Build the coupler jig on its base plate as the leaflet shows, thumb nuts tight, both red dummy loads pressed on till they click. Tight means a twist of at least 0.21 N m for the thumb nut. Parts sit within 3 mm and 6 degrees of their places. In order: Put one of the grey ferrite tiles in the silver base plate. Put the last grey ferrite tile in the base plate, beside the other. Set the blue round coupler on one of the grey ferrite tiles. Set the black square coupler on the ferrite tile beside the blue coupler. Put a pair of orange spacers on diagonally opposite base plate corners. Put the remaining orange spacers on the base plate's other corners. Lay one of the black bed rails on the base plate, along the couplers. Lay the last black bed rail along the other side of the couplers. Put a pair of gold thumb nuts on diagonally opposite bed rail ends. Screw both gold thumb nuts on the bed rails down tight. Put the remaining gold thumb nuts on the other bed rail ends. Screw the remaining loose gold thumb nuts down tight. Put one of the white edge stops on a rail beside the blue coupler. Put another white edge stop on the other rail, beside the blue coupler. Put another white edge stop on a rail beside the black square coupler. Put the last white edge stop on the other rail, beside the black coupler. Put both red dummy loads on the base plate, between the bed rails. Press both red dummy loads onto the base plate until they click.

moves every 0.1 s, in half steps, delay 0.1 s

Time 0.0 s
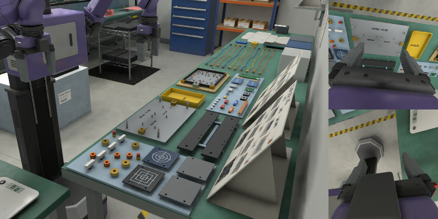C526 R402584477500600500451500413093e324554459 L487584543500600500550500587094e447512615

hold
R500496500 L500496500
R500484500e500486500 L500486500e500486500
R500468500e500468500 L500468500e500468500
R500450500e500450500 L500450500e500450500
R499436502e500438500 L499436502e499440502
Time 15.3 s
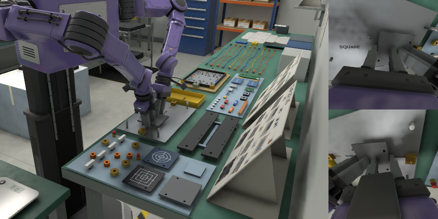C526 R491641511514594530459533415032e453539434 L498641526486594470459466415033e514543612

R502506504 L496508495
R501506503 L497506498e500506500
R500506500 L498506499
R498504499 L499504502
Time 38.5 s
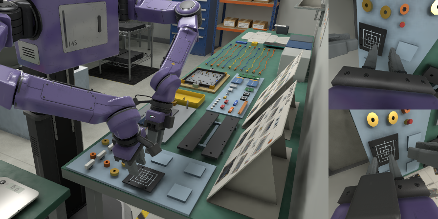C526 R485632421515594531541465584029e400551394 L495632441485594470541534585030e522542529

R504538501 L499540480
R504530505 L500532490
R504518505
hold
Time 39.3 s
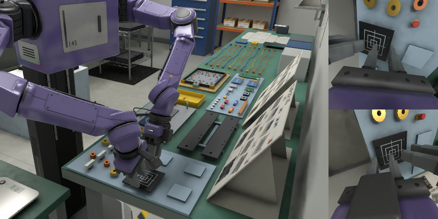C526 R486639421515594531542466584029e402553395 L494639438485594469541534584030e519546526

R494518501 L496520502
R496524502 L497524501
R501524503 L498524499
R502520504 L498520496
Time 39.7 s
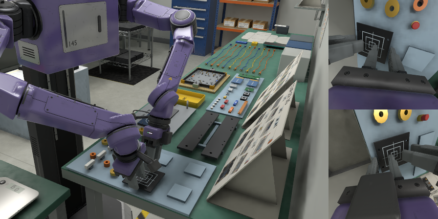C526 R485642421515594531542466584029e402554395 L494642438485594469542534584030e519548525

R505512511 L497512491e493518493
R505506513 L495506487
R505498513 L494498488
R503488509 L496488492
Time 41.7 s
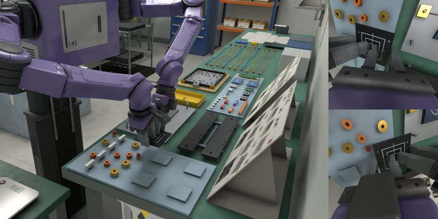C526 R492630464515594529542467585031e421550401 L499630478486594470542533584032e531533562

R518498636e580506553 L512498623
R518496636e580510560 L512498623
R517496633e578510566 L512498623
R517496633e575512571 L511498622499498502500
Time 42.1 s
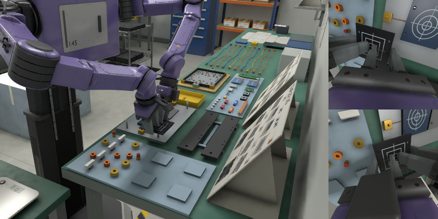C526 R495630484515594529542467585031e433551409 L502630498485594470542533584032e529533583

R517496633e571512576 L512498620
R517498633e570514585 L512498620
R516498635e565512589 L512500620
R516498635e560512592 L512500620
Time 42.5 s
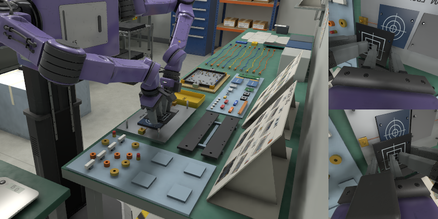C526 R498630503515595529542467585031e445553422 L505630518486594470542533585032e517537608

R516496635e556514599 L509500621
R516496632503498499500e549514602 L510500619
R514500624e538520597 L509504611
R512508613e530522594 L507512599
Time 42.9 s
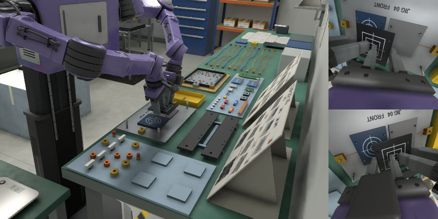C526 R501630523514595529542468585032e453554437 L508630537485594470542533585032e492550629

R510520592 L505524577
R508530569 L504534554
R507538543 L501542530
R503540527 L499542512
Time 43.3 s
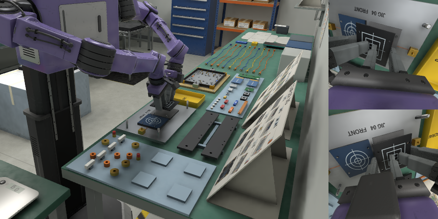C526 R502635534514595529542468585032e456558448 L509634548485594471542533585033e479553633

R501534516 L497536501
R500524510 L496524495
L496514495
R500504507504500498500
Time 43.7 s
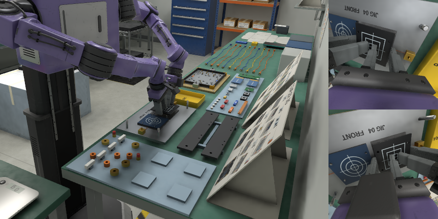C526 R502639535514595529542468585032e455560450 L510639550485595471542533585033e481553633

R500500507
hold
L496498492
hold
L496500492
R500500507 L496502492496498502500
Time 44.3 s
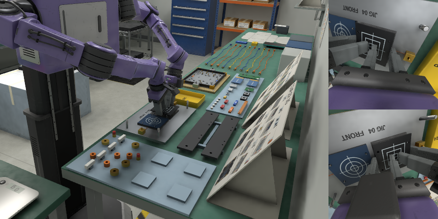C526 R502640535514594529541467585032e455560450 L510640550486595471542533585033e481553633

R501502506503498499500 L496504492
R501504506 L496506492
R500506507 L496506492
R500508507 L496508492
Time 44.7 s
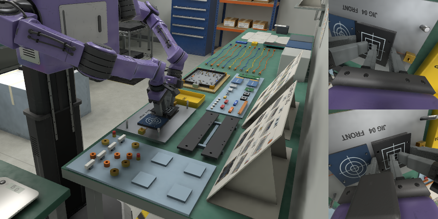C526 R502640535514595530541467585032e455561450 L509641549485594470541533585033e481553633

R500508507 L496506495
R499506504 L498506496
R499502502 L499504497
R498502499 L498502499
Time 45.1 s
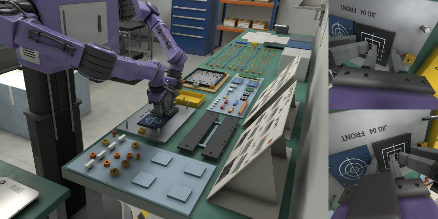C526 R502642535514594530541467585031e455561450 L509642550485594470541533585032e482553633

R498500499 L500500500
R498500499
hold
L499500497
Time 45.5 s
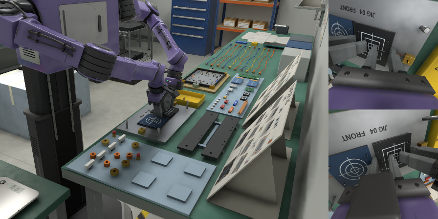C526 R502642535514594531541466585029e455561450 L509642550485594469541534585031e481553633

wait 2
R498500499 L500500500
R497498498e498506496 L500498500
R497496498 L502494501
R496490495 L501490503
R496484495 L501484503
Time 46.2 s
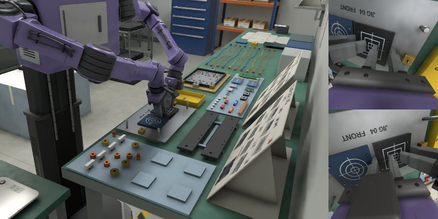C526 R502642535515594531541466585029e455562449 L510642550485594469541534585030e481553633

R496476495 L499476502
R497460493 L501462503e473504508
R496446492 L501446506
R495436489 L503436509
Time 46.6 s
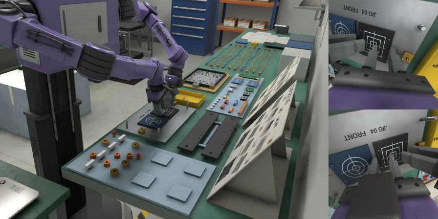C526 R501638534515594531541466585029e455559447 L510638551485594469540534585030e477554634

R493434485e500464471 L507434515
R493446483 L507446517
R493462483 L509460516
R494478488 L505478511
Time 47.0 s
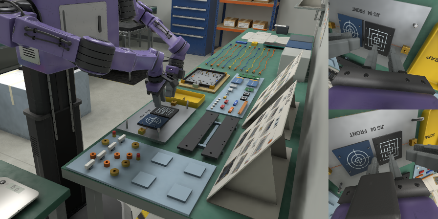C526 R501628532515594531541466585029e455554443 L511628553485594469540534585030e471553635

hold
hold
hold
hold
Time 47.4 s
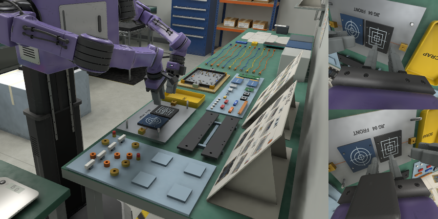C526 R500626531515594531541466585029e455553442 L511626554485594469540534585030e471553636

hold
B498500505
B492500519
R499500502 B484499538
L497498505 B478499551
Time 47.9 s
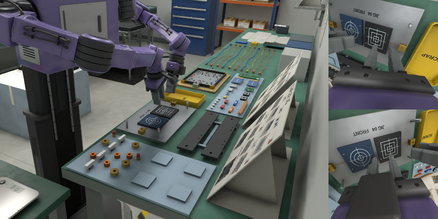C526 R499626534513594532538466586029e457553446 L510626557486594469538534586030e463553640

R494498508 B477499552
L495498504 B482499541
B490500524
R506502492
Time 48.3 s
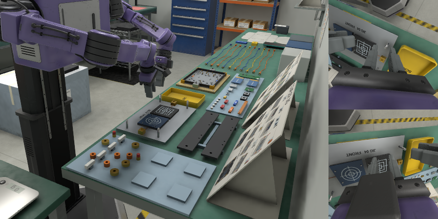C526 R488626552510594532526466590029e460553456 L496626576490594467527535590030e443553649

R507502490 L507502493
hold
hold
L496498502
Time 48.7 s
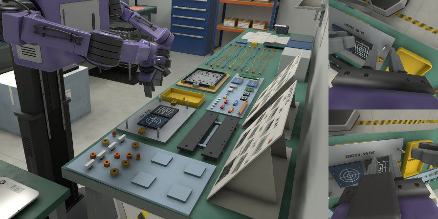C526 R489626550509594533526466590029e459553456 L497626575490594467526534590030e443553649

hold
hold
hold
hold
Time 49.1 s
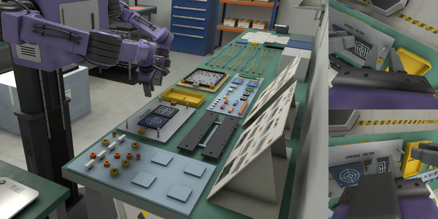C526 R489626551509594533526466590029e459553456 L497626575490594467526534590030e443553649

hold
R494500491501508503500 L497500491499506497500
R490502476500520507508 L496500478500516493503
R479504449499544516500 L492502451501534488500
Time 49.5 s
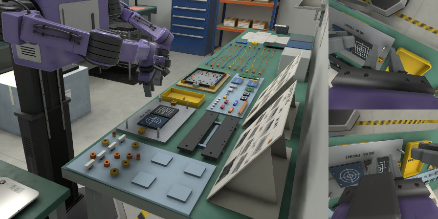C526 R489626550509594533528466590029e459552455 L496626575490594467527534590031e444553649

R468504422499566523500e490476440 L488502426501552481500
R454506398498588530500e484468421 L483504398503570475500
R448506379498604535500e476464408 L479504379502584470500
R441508367497614537500e470460409 L477504368503594468500
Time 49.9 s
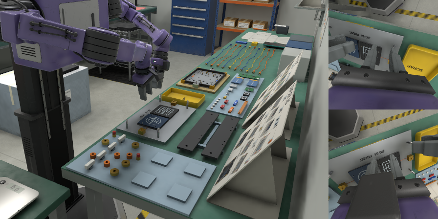C526 R484627539509595529561472574037e457548444 L495627563491595470554530579033e461550647

R439508363494620537500e463458406 L476504362503600468500
R437508362493622534500e454458408 L476504362503600471500
R437508362492624533500e452458408 L474506361504602473500
R437508362493624532500e444460413 L473506360503602475500
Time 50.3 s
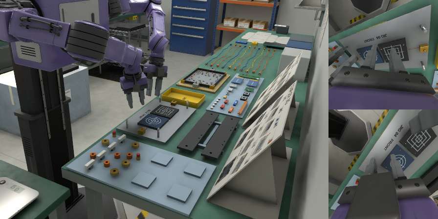C526 R474628518507597522597488522037e451541429 L491628542493597477590516540033e496537627

R437506362492624529500e435462411 L472504357503602475500
R437506362492624526500e426464413 L472504357503602478500
R437506362491626523500e419468417 L472504357505602479500
R437508362489626519500e410474419 L472504357505604482500
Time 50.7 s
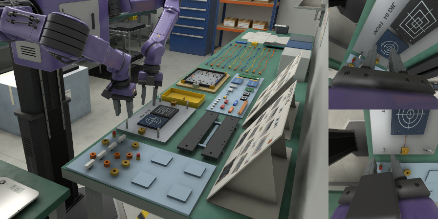C526 R466629499505599516594501465037e443537418 L488629524495598482600504493033e511531603

R436508364489626519500e402474423 L474504358505604482500
R436506364489626516500e393480429 L474504358504604483500
R439508366488624514500e386484433 L474504358505604486500
R443512375488616511500e389494446 L474504358506604487500
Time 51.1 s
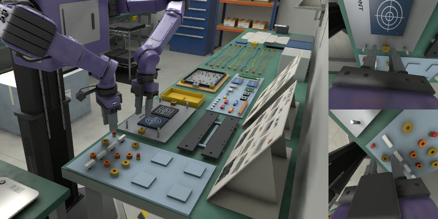C526 R454630475502600507543506410037e423532403 L483630499497599489576496435033e514532567

R448518392490602508500e395500455 L475504356508604488500
R460526417491578506500e424506469 L476504359507604490500
R472530442493554503500e451514483 L476504362507602493500
R486530468495530504500e480516491 L477510375506592495500
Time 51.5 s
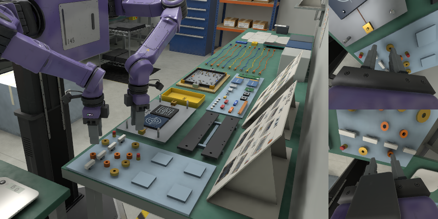C526 R447633459501600502490502400037e409533397 L479631477498600496530496405033e508538546

R493524485e495514497 L481516390506580495500
R499514494e503508499 L485524419504560498500
Re504500501 L491528445501540498500
L496526471500522500500
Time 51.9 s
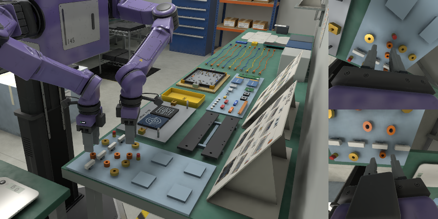C526 R445637456499600500481500402037e409535397 L476633461500600500488500401033e500546533

L499520487
L501512496
hold
hold
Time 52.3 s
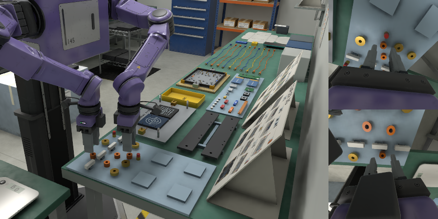C526 R445637456499600500481500402037e409535397 L476637458500600500481500402033e498548532

hold
R501512503 L500512500
R499526504 L500526500
R499540504 L500540500
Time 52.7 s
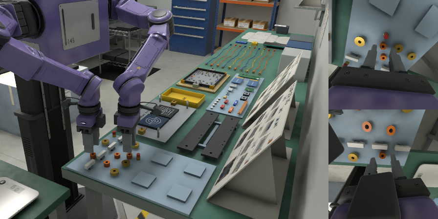C526 R445638457499600500481500402037e410535398 L476638458500600500481500402033e498549532

R501546503499500497500 L500546500
R500542500 L500540500
R500532500 L500532500e492524497
R500518500 L500518500e496516499
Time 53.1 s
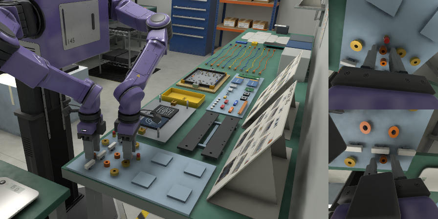C526 R445645457500600500481500402037e413539398 L476645458500600500481500402033e497553531

Le499510502
hold
R500500500500500500472 L500500500500500500476
hold
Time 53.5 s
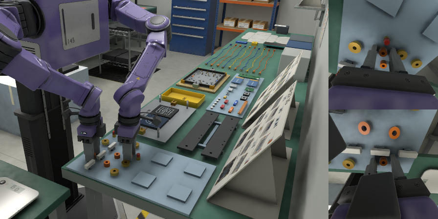C526 R445646457501600500481500402027e413540399 L476646458500600500481500402029e496554531

hold
hold
hold
R500492500 L500492500
R500482500 L500482500
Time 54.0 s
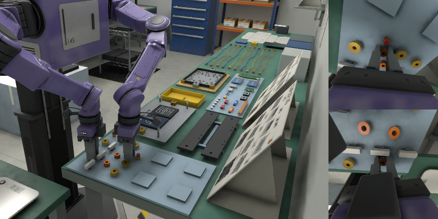C526 R445646457500600500481500402018e413539398 L476646458500600500481500402019e496554531

R499462502e483482496 L502462501
R501446506e482472495 L501446506
R507434517e491470499 L507434517
R516432533 L516432533501500498500
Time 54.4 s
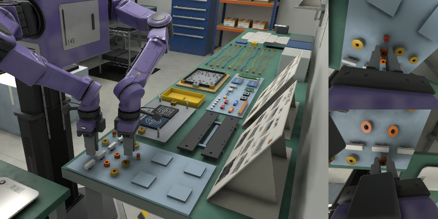C526 R446639457501600500481500402018e410536398 L476639459500600500481500402019e499549532

R528446561 L534446560e545454558
R540462586 L549462585e553462578
R550478610 L562480608e559470601
R559488626 L569490623e557474615
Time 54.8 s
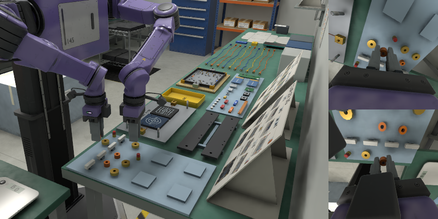C526 R451631468500600499481499402018e423532403 L482631469501600500481500402019e506542543

R561492634 L571496629e552476626
R561494637 L570496631e541480628
R558496635 L569498633502500501500e531484631
R557500629 L571500634e522486634
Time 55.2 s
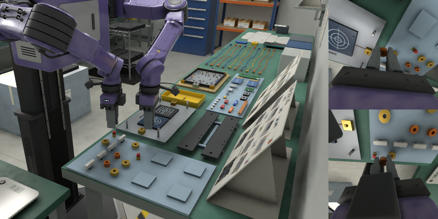C526 R461630489500600499481499402018e443533419 L494630489500600500481500402019e514539562

R549504609 L572500632e512486637
R539508585 L573500633e501492639
R526512554 L572500632e491492640
R514514529 L570498631e481498637
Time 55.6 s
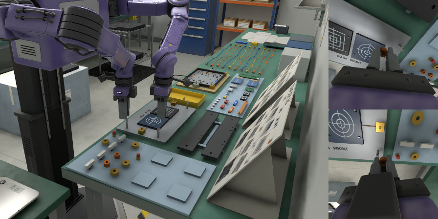C526 R467631503500600499481499402018e451535430 L504630507500600499481499402019e515537579

R506510512 L571496629e471496633
L570498631e462500629
L572498632e454502624
L572500632e448504615
